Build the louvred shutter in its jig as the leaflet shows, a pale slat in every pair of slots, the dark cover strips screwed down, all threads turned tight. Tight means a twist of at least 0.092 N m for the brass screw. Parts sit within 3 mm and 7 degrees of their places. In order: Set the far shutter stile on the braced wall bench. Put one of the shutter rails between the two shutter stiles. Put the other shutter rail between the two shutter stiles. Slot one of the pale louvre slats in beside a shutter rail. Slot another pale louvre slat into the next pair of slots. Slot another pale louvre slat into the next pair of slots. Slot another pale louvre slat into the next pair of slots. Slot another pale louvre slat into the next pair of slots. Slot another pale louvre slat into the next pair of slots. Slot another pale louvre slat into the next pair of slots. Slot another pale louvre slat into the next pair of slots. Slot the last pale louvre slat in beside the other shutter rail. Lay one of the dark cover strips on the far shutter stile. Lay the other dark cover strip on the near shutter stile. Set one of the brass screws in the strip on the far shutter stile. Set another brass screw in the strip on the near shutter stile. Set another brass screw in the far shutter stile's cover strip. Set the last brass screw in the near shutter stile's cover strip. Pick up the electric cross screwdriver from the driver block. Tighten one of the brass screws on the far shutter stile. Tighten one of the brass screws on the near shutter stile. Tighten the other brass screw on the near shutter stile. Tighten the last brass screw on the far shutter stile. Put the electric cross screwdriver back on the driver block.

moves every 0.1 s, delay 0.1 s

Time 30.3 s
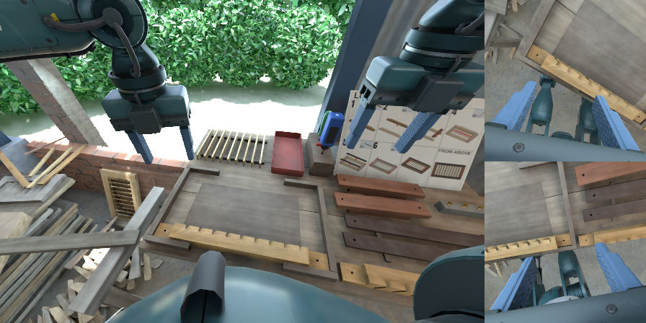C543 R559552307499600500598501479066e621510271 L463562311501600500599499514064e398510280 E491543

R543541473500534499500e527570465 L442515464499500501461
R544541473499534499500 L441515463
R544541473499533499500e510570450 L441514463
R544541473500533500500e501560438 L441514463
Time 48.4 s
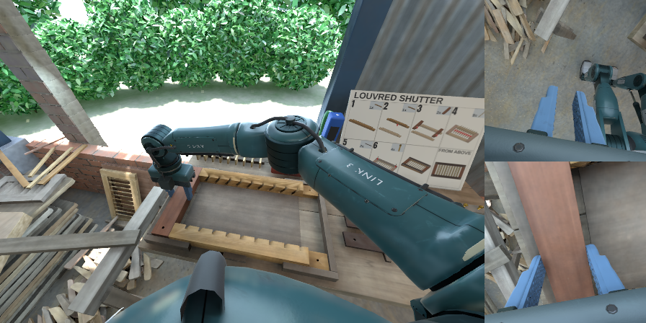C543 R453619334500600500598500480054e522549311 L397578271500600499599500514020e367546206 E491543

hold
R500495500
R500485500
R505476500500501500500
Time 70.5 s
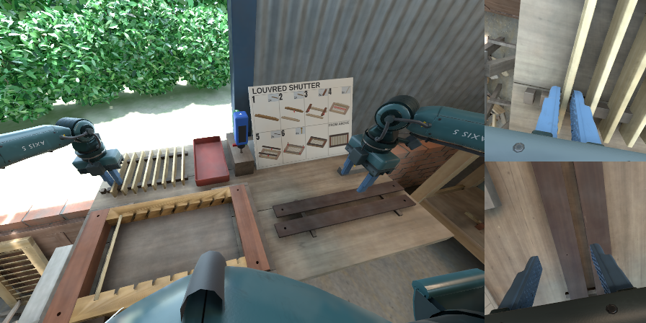C543 R582602333500600499522499402060e626539274 L392622348500600500598500522010e385544277 E491543

hold
hold
L500499500
L500495500
L501488500
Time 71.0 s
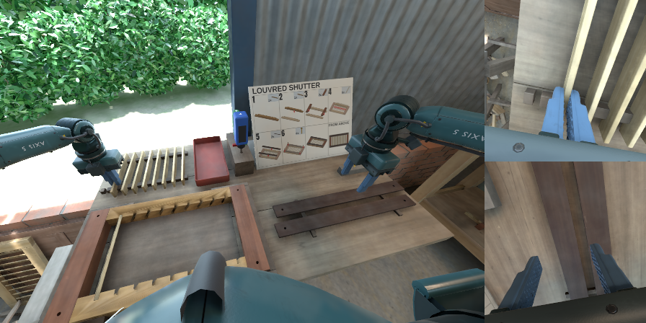C543 R582602333500600499522499402060e626539274 L392622348500600500598500522006e385544277 E491543

L502476498499500501500
L504469494499500502500
L512476482499500504500
L520489468497500507500e489483485
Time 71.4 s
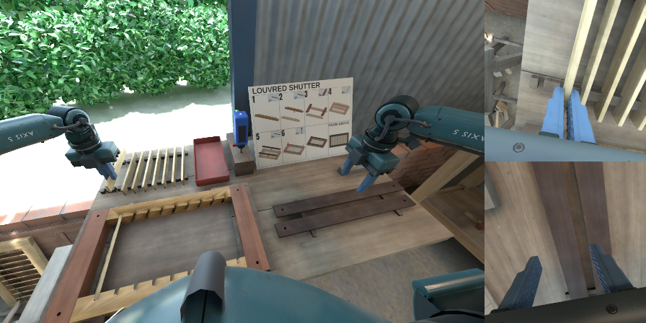C543 R582602333500600499522499402060e626539274 L393612346498600500598502522006e383540275 E491543

L529497455496500511500e490486486
L534498448495500513500e492487487
L537500444495500514500
L537499444495499514500
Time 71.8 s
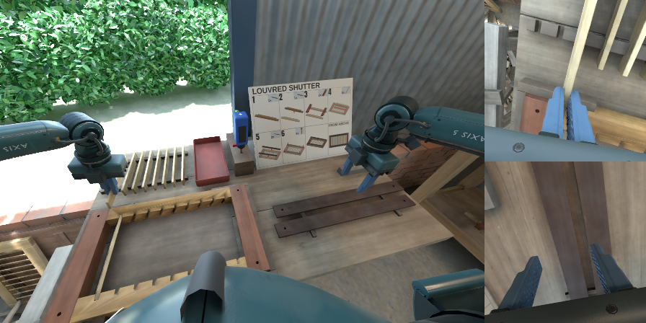C543 R582602333500600499522499402060e626539274 L406610327482598495596519521006e379534269 E491543

L538498444495499514500
L538498444495500514500
L538498443495500514500
L537499444495499514500e527498531
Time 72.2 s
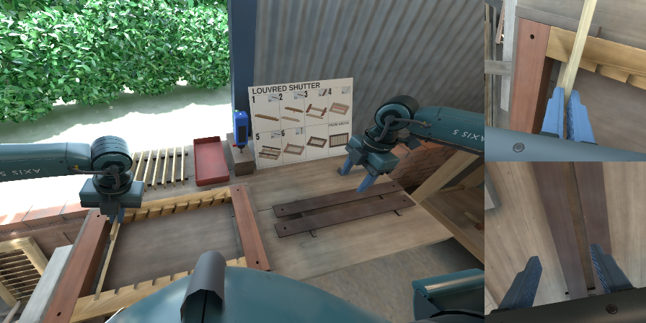C543 R582602333500600499522499402060e626539274 L421609304463592490590539520006e381532271 E491543

L535503447495499513500
L531506454495500512500
L522506468496500508500
L512502482498499504500
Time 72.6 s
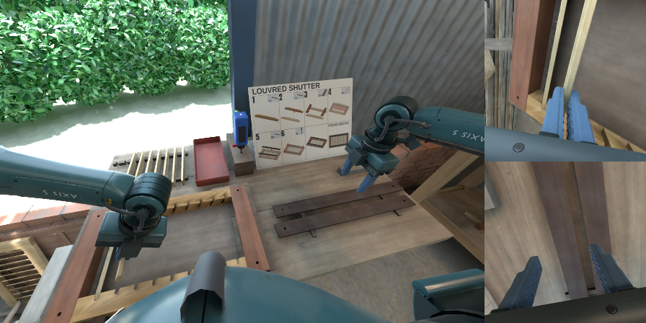C543 R582602333500600499522499402060e626539274 L434610283447583484582555517006e393533284 E491543

L505500493499499501500
hold
hold
hold
L497505500
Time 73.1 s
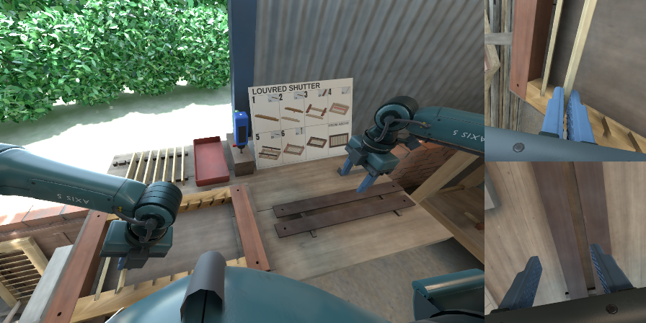C543 R582602333500600499522499402060e626539274 L436611280445582483580557517006e397535288 E491543

L494509500501501500500
L494509501
L495507502
L493510500501501500500
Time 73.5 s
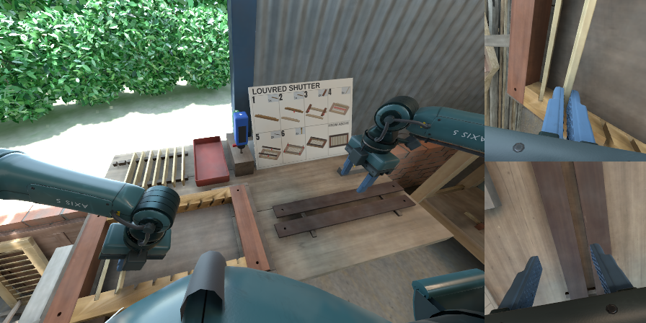C543 R582602333500600499522499402060e626539274 L434613281445582484580557517006e396536287 E491543

L490515498502502501500
L488518497502502501500
L488516497502501500500
L493510498501501500500
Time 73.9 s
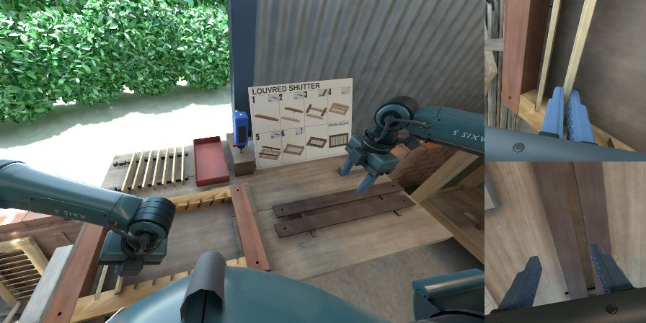C543 R582602333500600499522499402060e626539274 L431619280444582487580557517006e394539286 E491543

hold
hold
L500500500500500500510
L500500500500500500508
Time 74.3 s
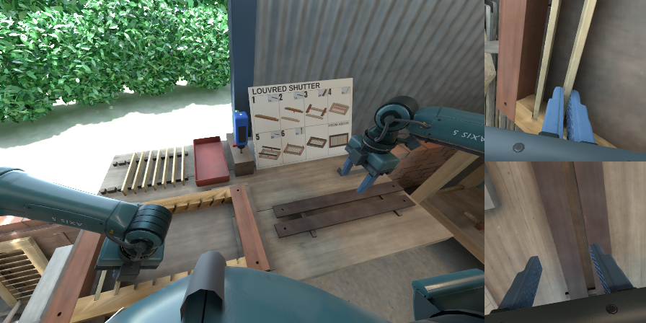C543 R582602333500600499522499402060e626539274 L429621279444582488580557517006e393540285 E491543

hold
hold
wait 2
L501499501
L506492502
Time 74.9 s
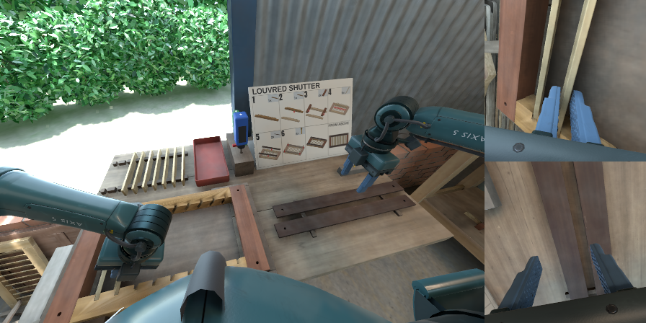C543 R582602333500600499522499402060e626539274 L429621279444582488580557517014e393540285 E491543

L510484504500500499500
L508481512500500497500
L500483522501500495500
L487490538502499491500
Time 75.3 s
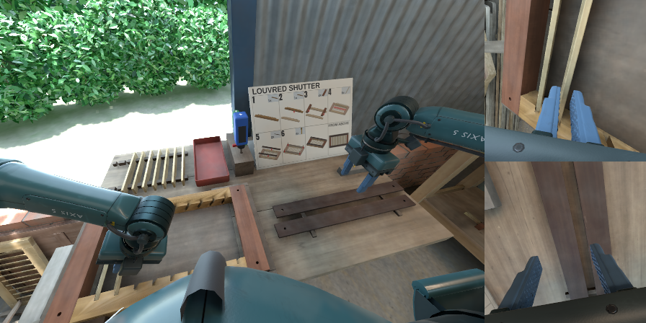C543 R582602333500600499522499402060e626539274 L432616282445583488581556517014e394537286 E491543

L476496551503499487506
L470499559503500485500e474492471
L468499561504500485500
L468498562504500485500
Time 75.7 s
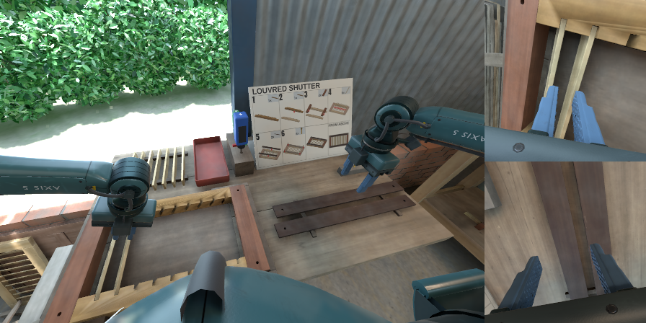C543 R582602333500600499522499402060e627539274 L424613301460591491589541519020e384533276 E491543

L468498562504500485500
L469499563504500485500
L469500562504500485500
L471505558504501485500
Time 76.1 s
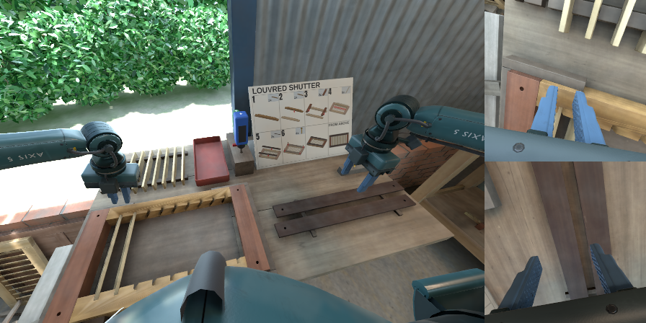C543 R582602333500600499522499402060e626539274 L411612327480598495596520521020e381534272 E491543

L475510551504501487500
L483509536503500491500
L491504521502500495500
hold
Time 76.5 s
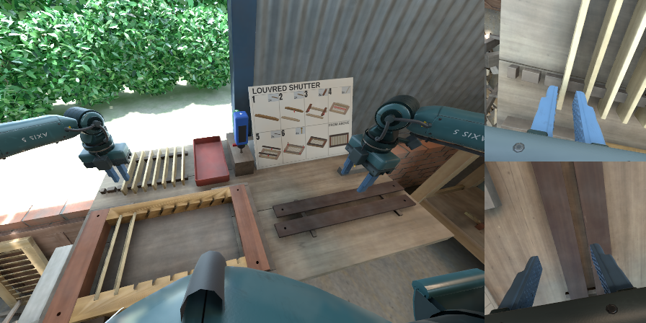C543 R582602333500600499522499402060e627539274 L401615348499600499598502522020e385540277 E491543

L500501502
hold
hold
hold
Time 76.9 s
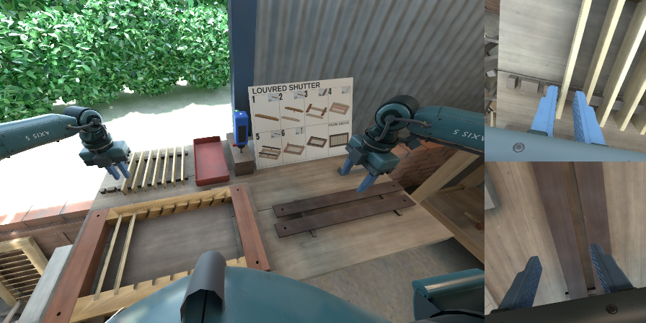C543 R582602333500600499522499402060e626539274 L400615350500600500598500521020e386541278 E491543

L500506500
L500513501e503501503
L500518501e504504504
L500516501500500500480
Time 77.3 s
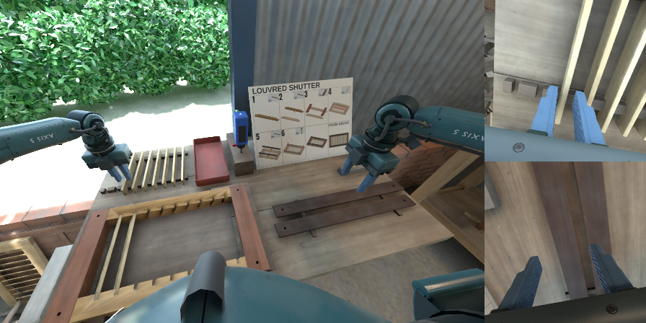C543 R582602333500600499522499402060e626539274 L400620350500600500598500521020e387542280 E491543

L500510499
L500503500
hold
L500500500
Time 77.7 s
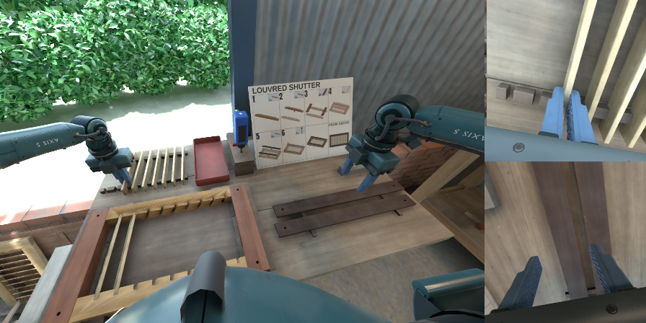C543 R582602333500600499522499402060e626539274 L400622350500600500598500521006e388543280 E491543

hold
hold
L500495500
L500487499
L501476498500500501500
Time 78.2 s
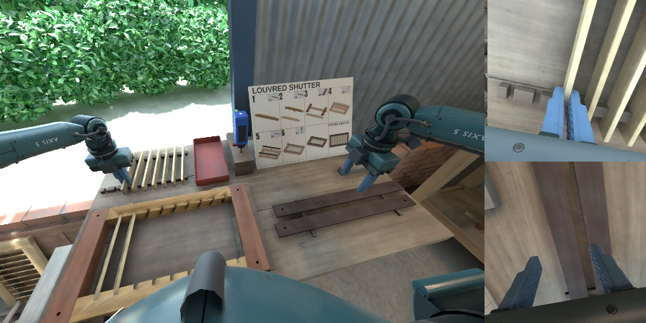C543 R582602333500600499522499402060e626539274 L400621350500600500598500521006e388543280 E491543

L504470494500500502500
L513476482498500505500
L522489469497500508500
L530497456496499511500
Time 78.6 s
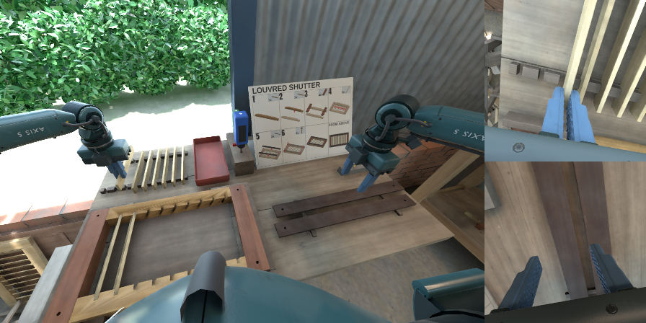C543 R582602333500600499522499402060e626539274 L405611343493600498597507521006e384536276 E491543

L535499448496499512500
L538499444495500513500
L538498444495500514500
L539498444495499514500e513490514
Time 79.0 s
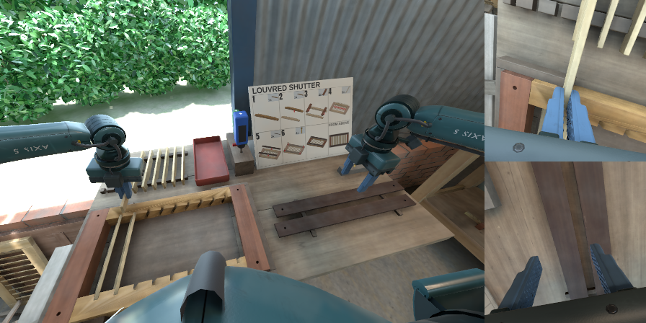C543 R582602333500600499522499402060e626539274 L418610323477597493595523521006e382533273 E491543

L539498444495499514500e522491522
L540498444494500514500
L539499445494500514500
L537503448495499513500
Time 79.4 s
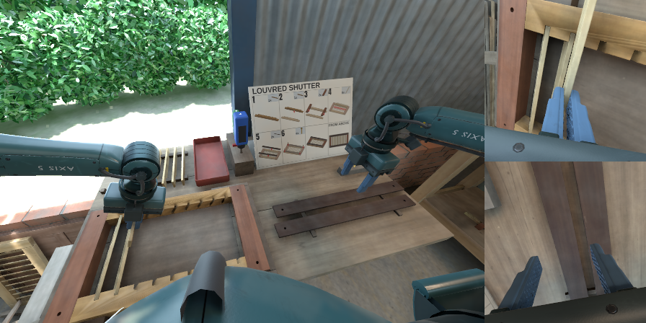C543 R582602333500600499522499402060e626539274 L434609300458590488588544519006e390530281 E491543

L533507454496499511500
L523505468497500508500
L512502483498500504500
L505500493
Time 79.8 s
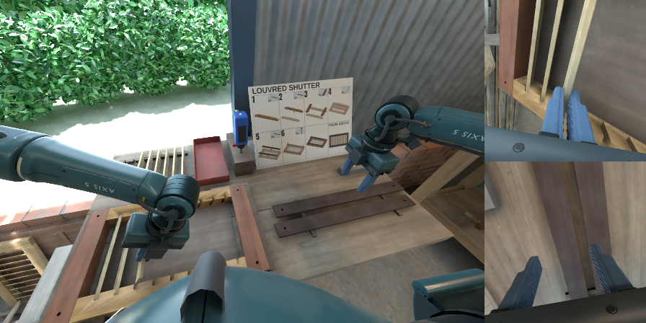C543 R582602333500600499522499402060e626539274 L445610284446582484581557517006e405533293 E491543

hold
hold
hold
L497505499
L494509499
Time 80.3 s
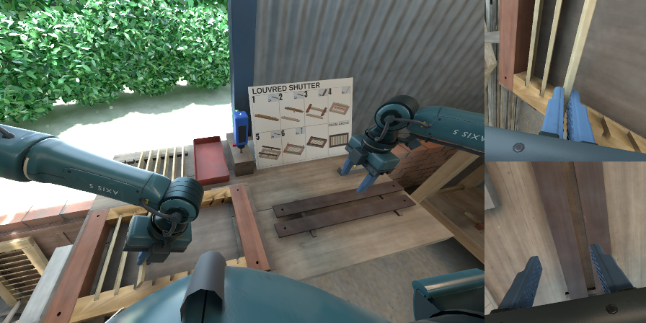C543 R582602333500600499522499402060e626539274 L445610283446582483581557517006e407534293 E491543

L493508501
L495506502
L493510500502501501500
L490515498503502501500
